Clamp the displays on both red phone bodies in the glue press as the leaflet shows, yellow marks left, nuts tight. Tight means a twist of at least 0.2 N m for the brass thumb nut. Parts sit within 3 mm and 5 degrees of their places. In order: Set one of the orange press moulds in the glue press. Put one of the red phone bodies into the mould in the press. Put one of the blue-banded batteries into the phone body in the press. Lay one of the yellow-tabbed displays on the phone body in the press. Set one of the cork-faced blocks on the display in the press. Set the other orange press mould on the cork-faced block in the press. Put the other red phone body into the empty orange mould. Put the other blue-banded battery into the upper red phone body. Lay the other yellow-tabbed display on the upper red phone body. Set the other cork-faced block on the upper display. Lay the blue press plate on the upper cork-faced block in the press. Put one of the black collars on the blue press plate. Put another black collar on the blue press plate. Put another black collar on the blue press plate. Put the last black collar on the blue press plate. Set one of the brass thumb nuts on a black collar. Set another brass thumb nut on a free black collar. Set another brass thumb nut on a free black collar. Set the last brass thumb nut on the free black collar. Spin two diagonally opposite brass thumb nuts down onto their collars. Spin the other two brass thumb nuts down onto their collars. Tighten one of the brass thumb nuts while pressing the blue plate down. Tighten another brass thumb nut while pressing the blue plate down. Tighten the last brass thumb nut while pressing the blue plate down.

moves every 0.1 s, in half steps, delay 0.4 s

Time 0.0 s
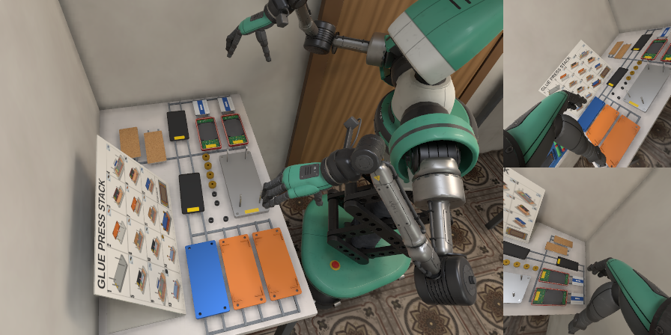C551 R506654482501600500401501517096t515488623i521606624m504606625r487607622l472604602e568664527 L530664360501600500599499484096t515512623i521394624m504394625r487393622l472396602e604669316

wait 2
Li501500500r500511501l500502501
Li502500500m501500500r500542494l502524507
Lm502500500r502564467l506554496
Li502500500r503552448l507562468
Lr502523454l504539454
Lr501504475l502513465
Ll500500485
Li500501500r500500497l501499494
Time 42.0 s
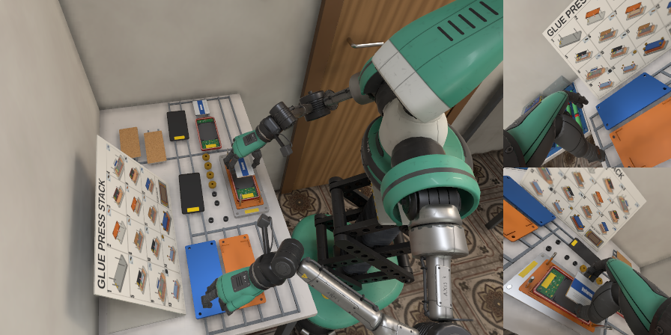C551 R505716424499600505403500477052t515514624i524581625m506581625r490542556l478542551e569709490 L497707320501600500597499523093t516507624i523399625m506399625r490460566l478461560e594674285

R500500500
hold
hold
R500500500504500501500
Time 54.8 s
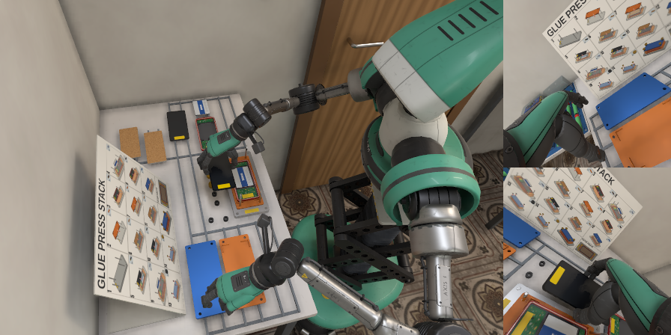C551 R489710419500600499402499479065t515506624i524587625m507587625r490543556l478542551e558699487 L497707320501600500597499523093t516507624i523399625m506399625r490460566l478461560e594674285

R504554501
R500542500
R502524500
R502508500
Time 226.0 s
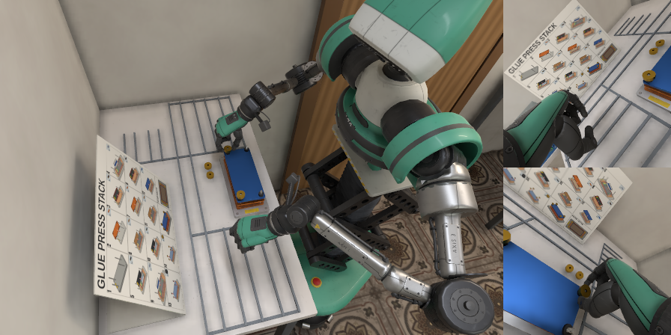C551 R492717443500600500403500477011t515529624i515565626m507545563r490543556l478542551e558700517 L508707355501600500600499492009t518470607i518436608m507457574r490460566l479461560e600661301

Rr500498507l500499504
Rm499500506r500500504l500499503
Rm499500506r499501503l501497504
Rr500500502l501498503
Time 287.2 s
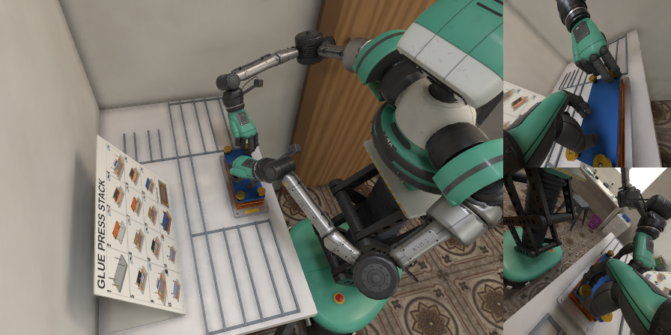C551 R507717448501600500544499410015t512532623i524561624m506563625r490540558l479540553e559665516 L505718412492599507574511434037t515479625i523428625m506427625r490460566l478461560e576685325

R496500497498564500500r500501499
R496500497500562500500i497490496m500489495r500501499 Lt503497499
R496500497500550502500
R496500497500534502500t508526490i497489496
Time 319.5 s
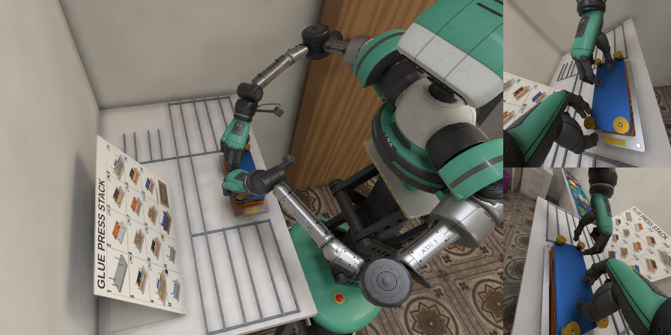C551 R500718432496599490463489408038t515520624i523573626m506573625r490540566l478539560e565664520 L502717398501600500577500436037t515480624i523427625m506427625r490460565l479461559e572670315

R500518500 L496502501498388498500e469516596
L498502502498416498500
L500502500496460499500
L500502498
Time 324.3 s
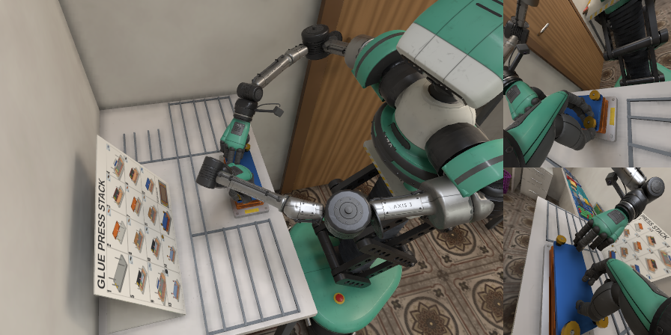C551 R499718432497599490463490408037t515521624i523573626m506573625r490540566l478539560e565664520 L503717399501600501433501426015t514469623i525438624m506439624r490457555l478458551e557661349

L498502500500484498500t499501500i500499500m500498500
Rt499502500 L496502497500450500500t499501500i500498500m500497500
L496502497498416500500t499502500i500498500m500497500e532524388
L499502496500396500500t500509500i500491500m500492500r500502504l501502502
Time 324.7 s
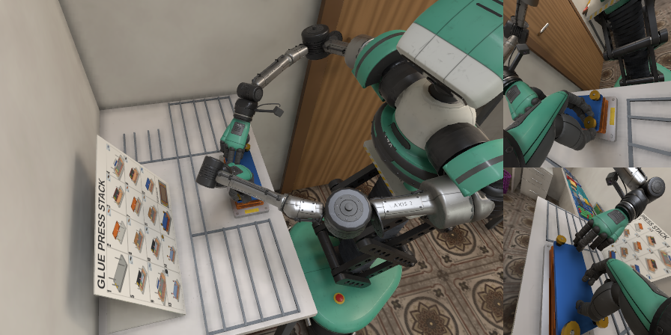C551 R500718432497599490463489408037t515521624i523573626m506573625r490540566l478539560e565664520 L503717399501600500433501426018t515470624i525437625m506438625r490457555l478458551e557659349

L500502498502390500500t500508500i499491500m500492500l500501503
L500500500502396500500i499494500r500502507l501502506e542498412
L500500500502404500500t501501500i499499500r500500504l500500504
L498500500502408500500r500500503l500500502e519474455
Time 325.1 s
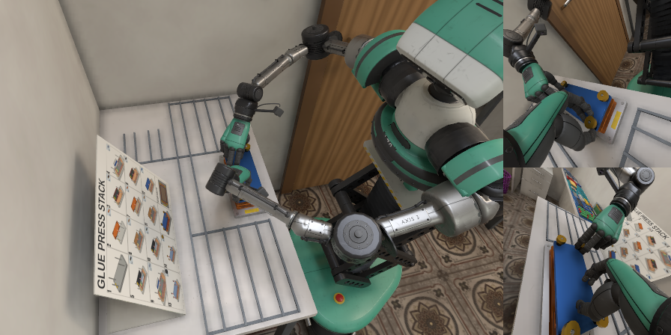C551 R500718432497599490463489408037t515521624i523573626m506573625r490540566l478539560e565664520 L502717399500600499462500408022t514472624i525434625m506436625r490457555l478458551e560663335

L498502500502412500500r500500502l500500502
L500502500500414498500r500500502
L500502502500410498500r500500502
R500518498 L498502502500402500500r500500502l500500501e487512524
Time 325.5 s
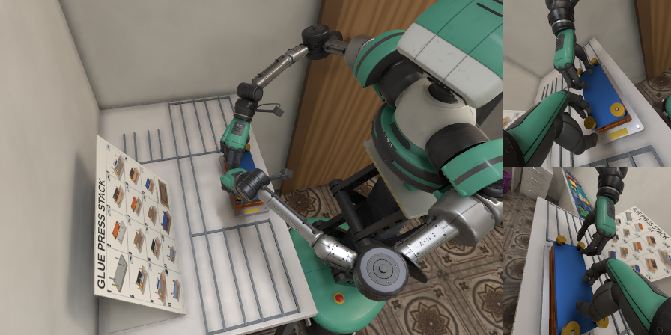C551 R500718432497599490463489408037t515521624i523573626m506573625r490540566l478539560e565664520 L502717398501600499544499410037t515479624i524427625m506428625r490459562l478460556e568663317

L496502501500396500500
L496500501500392500500r500501501
L496500501500390500500l501501501e468522579
L498502500498390500500
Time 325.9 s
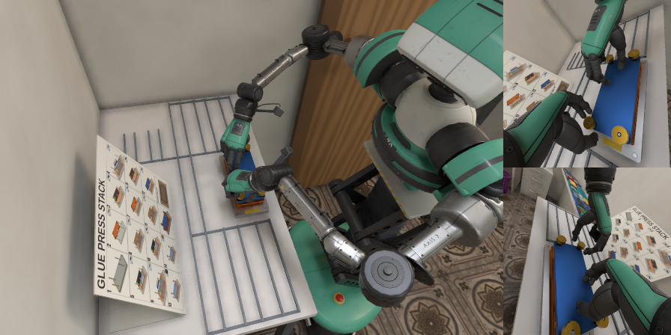C551 R500718432497599490463489408037t515521624i523573626m506573625r490540566l478539560e565664520 L503717398501600500589499455036t515479624i524427625m506428625r490459564l478460558e569661314

L498502500496420499500
L500502500496462497500
L498502500498490498500
R500518498
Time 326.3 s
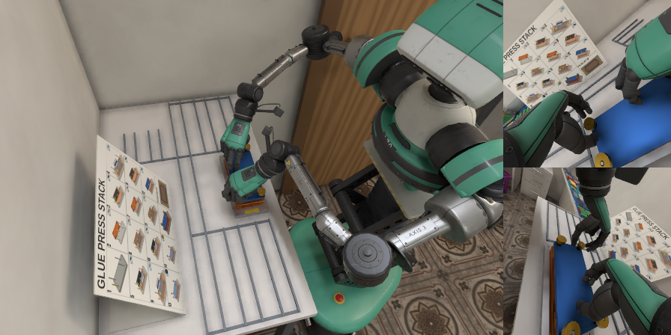C551 R500718432497599490463490408037t515521624i523573626m506573625r490540566l478539560e565664520 L502717398500600501598500522036t515479624i524427625m506428625r490460566l478460559e564665325

hold
hold
L496502499t500498500i499502500m501501500
L496502497t500493500i499507500m501507500
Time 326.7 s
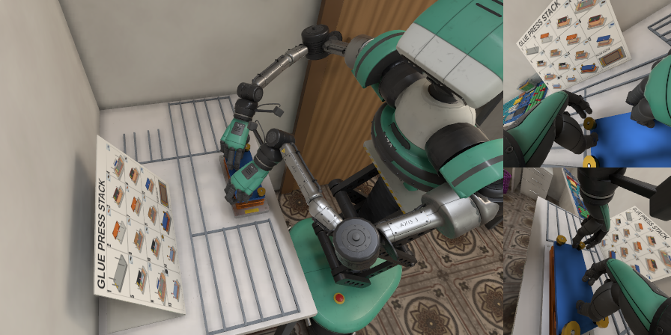C551 R500718432496599490463489408037t515521624i523573626m506573625r490540566l478539560e565664520 L503717398500600500583500555036t515479624i524427625m506428625r490460566l479461559e562668335

Rt499502501 L496502497t500489500i500511500m500511500
Lt500490500i500511500m500511500
Lt500494498i500502499m500501499
Lt502482494i499504498m500504497r500500497l500500498
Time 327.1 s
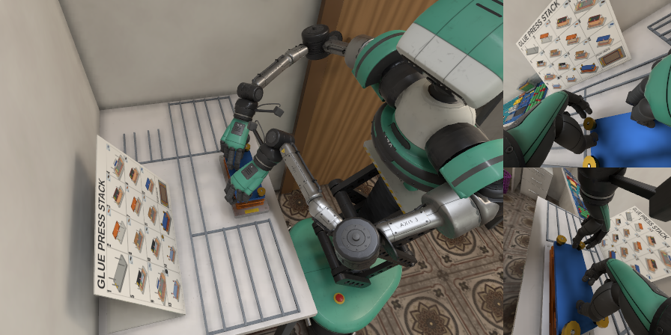C551 R500718432496599490463489408037t515521624i523573626m506573625r490540566l478539560e565664520 L503717398500600500584500555035t515478624i524428625m506428625r490460566l479461559e562668335

Lt503469487i498511495m499510494
Lt504467486i498513495m499513494r500500497l501500497
L495500497500508500500t504467486i498516495m499515494r500500497l501499497
L495500497500532500500r500500497e506488471
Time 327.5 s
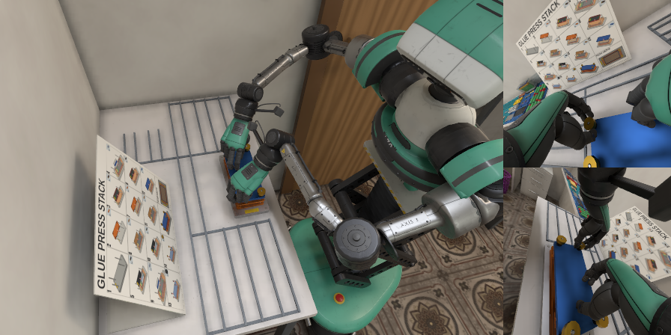C551 R500718432496599490463489408037t515521625i523573626m506573625r490540566l478539560e565664520 L503717398500600500584500555020t515472624i524437625m506436625r490460566l479461559e562668335

Rt500501500 L495500497500554500500t502467485r500500497l500500498
L494500499500564500500i497515494r500500497l500500498
L494500499500566500500i497516494l500500498
L494500501502568500500t500466485m500510496r500499497l500499498e518482449
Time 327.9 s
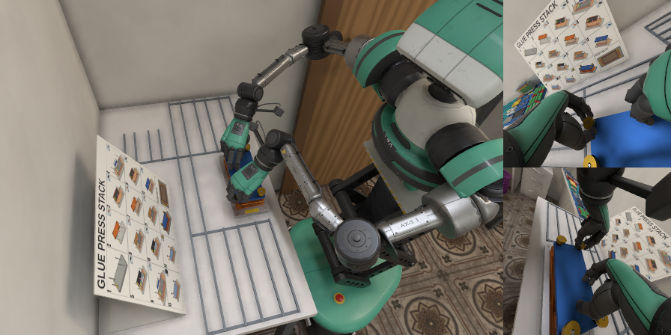C551 R500718432496599490463489408036t515522625i523573626m506573625r490540566l478539560e565664520 L503717398501600500585500553016t517469623i524438624m506438623r490460562l479461556e562668334

Rt500501499 L495500503502568500500
L495500503500568500500t497468486m500507497l500499499
Rt501501500 L493500503500568500500t496470487i497516494r499499499l500499499
L495500505502568500500t495472488
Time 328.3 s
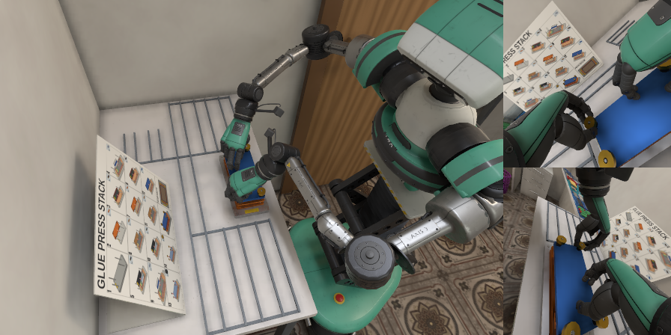C551 R500718432496599490463489408037t515521625i523573626m506573625r490540566l478539560e565664520 L503717398501600499600499508015t519469624i523437625m505442623r490460559l479460553e565665324

L495500505502566500500t494473488i497515494m501506497r500499499l500499499
L495500505502568500500r500498499
Rt501502500 L495500505502568500500t493473488
L497500504502568500500
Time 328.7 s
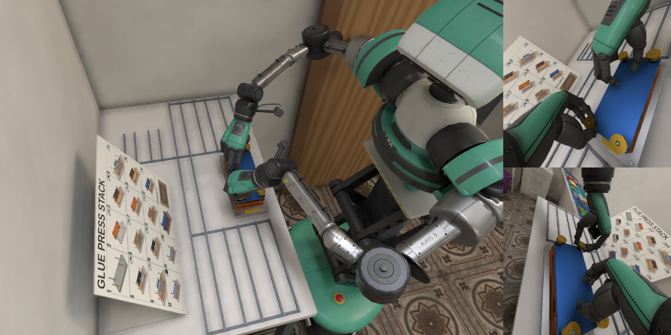C551 R500718432496599490463489408038t515520624i523573626m506573625r490540566l478539560e565664520 L502717398501600499594499466014t520468624i524437625m505442623r490459557l478459552e568662316

L497500504502568500500t493471487i498516494
L497500505502568500500t494470487m501508496
Rt500502501 L497500505500568500500
L497500505500568500500
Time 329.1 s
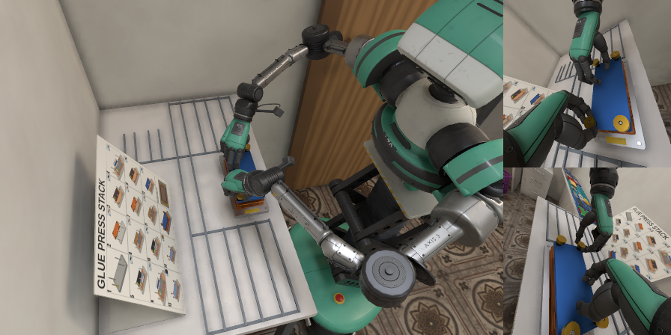C551 R500718432496599490463489408038t515520624i523573626m506573625r490540566l478539560e565664520 L502717398501600499568499427015t519469624i523437625m505441623r490457556l478458551e569660314

L499500506502562500500e475502544
L499500506502546498500
L499500504500532498500
L499498504500526500500
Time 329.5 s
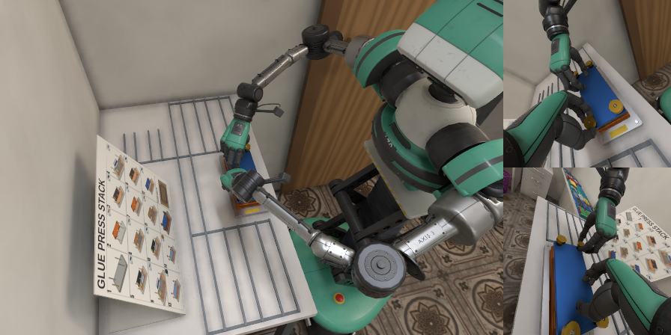C551 R500718432496599490463489408038t515521624i523573626m506573625r490540566l478539560e565664520 L502717398501600499520499402015t516468624i524436625m506440623r490457556l478458551e567662318

L501500504500524500500
L501500504500524500500t497471487
L501500504500528500500
L499500504500544500500
